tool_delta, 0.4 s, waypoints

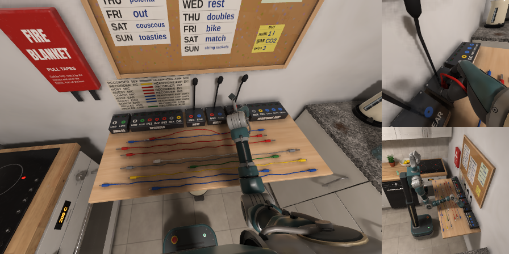R 238 558 556, -24 69 68, 93 -3 36, 8, tips 15 30 124, 15 63 125, 6 44 74, -10 41 64, -22 40 59. Base. Head -7 52. Camera 1546, 0 78 62, 100 0 0

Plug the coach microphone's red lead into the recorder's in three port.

R494500485500500500499t500500500i500501500m500500500r500500501l501499501 B500500500
